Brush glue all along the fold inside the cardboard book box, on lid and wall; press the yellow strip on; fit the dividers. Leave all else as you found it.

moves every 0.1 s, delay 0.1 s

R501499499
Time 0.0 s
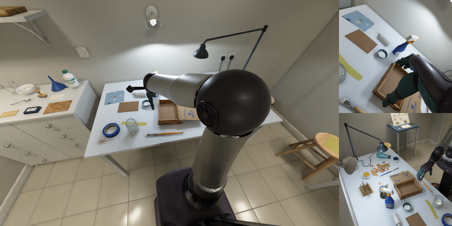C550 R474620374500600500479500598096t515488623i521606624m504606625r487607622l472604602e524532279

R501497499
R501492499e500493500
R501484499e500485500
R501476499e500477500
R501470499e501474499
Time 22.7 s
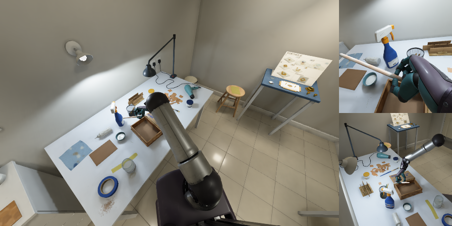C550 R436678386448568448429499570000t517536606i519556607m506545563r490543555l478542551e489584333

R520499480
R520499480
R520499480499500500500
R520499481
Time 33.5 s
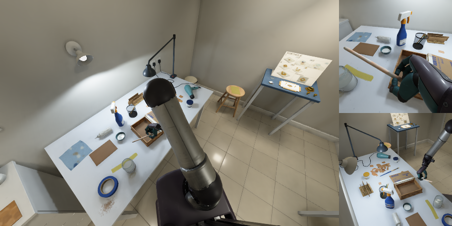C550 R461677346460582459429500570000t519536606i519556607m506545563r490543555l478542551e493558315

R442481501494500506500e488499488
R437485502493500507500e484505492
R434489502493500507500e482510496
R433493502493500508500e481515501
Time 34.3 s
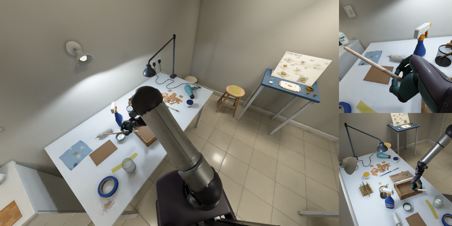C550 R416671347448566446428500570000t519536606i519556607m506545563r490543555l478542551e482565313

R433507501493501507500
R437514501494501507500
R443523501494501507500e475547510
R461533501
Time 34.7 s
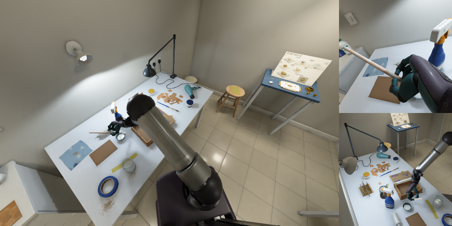C550 R395674348443558442429501570000t519536606i519556607m506545563r490543555l478542551e477574316

R478538500498500503500
R493529500
R500516500
R501504500500501501500
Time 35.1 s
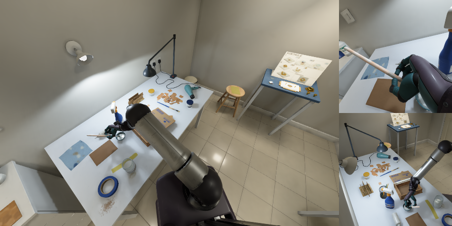C550 R387685348442555440428500570000t519536606i519556607m506545563r490543555l478542551e471589319

hold
hold
hold
hold
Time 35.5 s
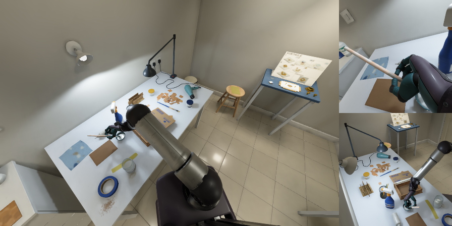C550 R387686348441554440429500570000t519536606i519556607m506545563r490543555l478542551e471589320

hold
hold
R503483501
R507467504
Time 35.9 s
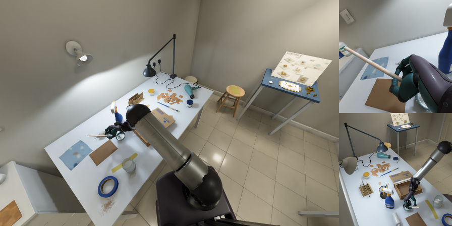C550 R387685348441554440429500570000t519536606i519556607m506545563r490543555l478542551e471589319

R520458515
R533461526
R544468536
R550474540
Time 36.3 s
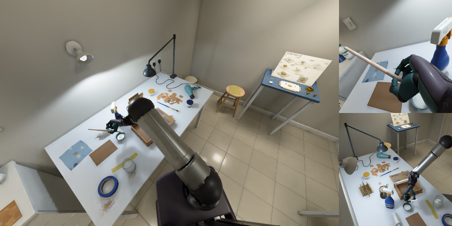C550 R394673354441554440429500570000t519536606i519556607m506545563r490543555l478542551e475581319

R553481541t501515491
R554487542
R554494543
R555501544
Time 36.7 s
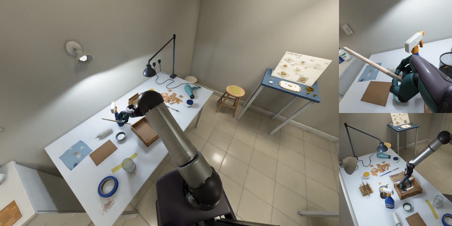C550 R414667371441554440429500570000t518536606i519557607m506545563r490543555l478542551e486577326

R554507543
R551513541
R537522531
R523529521
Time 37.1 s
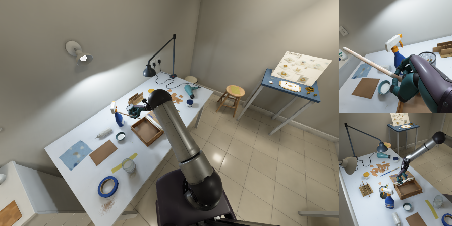C550 R431671385441554440429500570000t518536606i519557607m506545563r490543555l478542551e493584335

R512523513502500498500
R509513509504500496500
R511503499
R516500490503500498500e498490495
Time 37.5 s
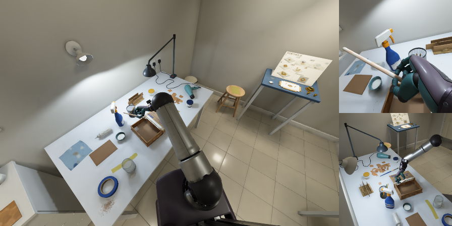C550 R434677388443557441429500570000t518536606i519557607m506545563r490543555l478542551e494589338

R519499483
R520499481
R521499480
R521499480501500499500
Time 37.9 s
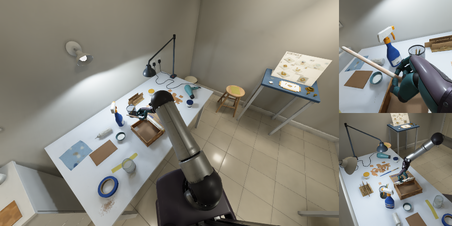C550 R441678382443559443429500570000t518536606i519557607m506545563r490543555l478542551e494584336

R521499480
R521499480
R521499480
R521499480
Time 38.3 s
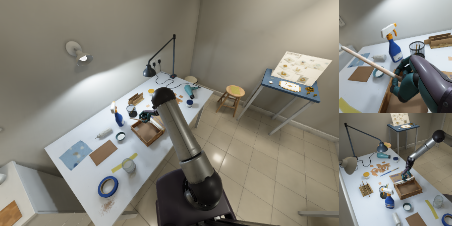C550 R448678376443560443429500570000t517536606i519557607m506545563r490543555l478542551e496579334

R521499480
R521499480
R521498480
R521499480501500499500
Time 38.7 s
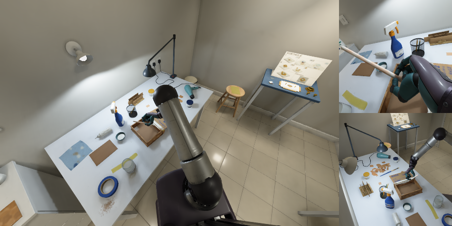C550 R455678369443560443429500570000t517536606i519557607m506545563r490543555l478542551e498576333

R521499480
R520499480
R520499480
R521499481
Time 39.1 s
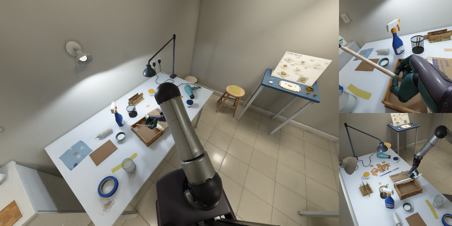C550 R461678363444561444429500571000t517536606i519557607m506545563r490543555l478542551e500573332

R521499481
R519499481500499499500
R506495485
R492490489500500500500
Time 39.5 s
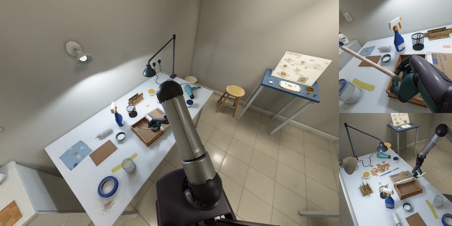C550 R467678357444561444429500570000t517536606i519557607m506545563r490543555l478542551e501571332

R487480495499500502500
R489473498498500502500
R495476501498500502500
hold
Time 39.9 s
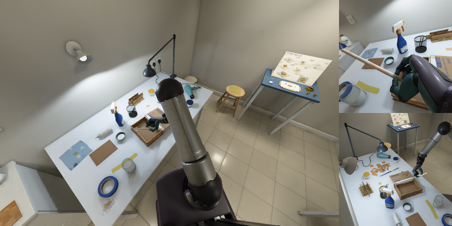C550 R463670356443559443429500570000t517536606i519557607m506545563r490543555l478542551e501565327

hold
hold
R501499499
hold
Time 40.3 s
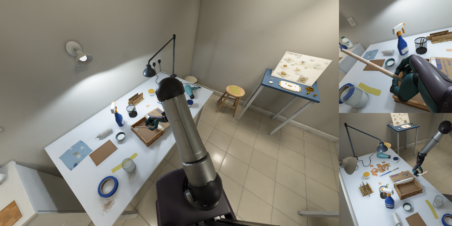C550 R463669356443559443429500570000t517536606i519557607m506545563r490543555l478542551e502564327

R494499506
R482500518499500501500
R469500531t503514492
R461501540499500501500
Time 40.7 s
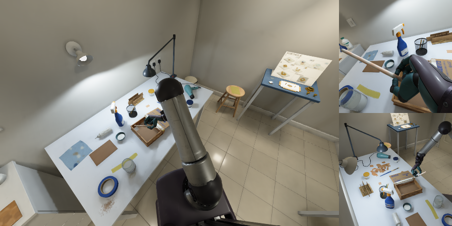C550 R458669361443558442429500570000t518536606i519557607m506545563r490543555l478542551e500567328

R456501544499500502500
R455501545
R456501544499500502500
R458500541
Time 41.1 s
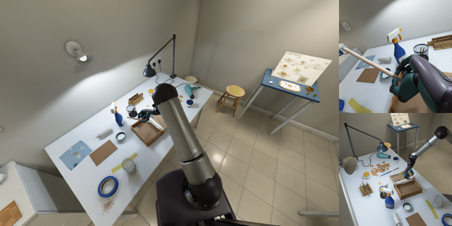C550 R442670376442556441428500570000t518536606i519557607m506545563r490543555l478542551e496576332

R468500532499501501500
R482499519
hold
hold
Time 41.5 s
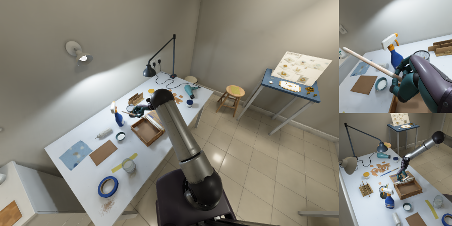C550 R434670384442555440428501570000t518536606i519557607m506545563r490543555l478542551e494582335

hold
R501499499
R501500500
R500506502
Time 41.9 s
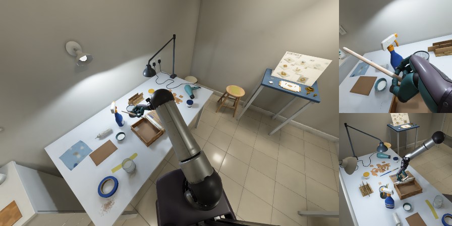C550 R434670385441555441429500570000t518536606i519557607m506545563r490543555l478542551e494583335

R500514505
R499519507
R499520507
R501513508504500497500
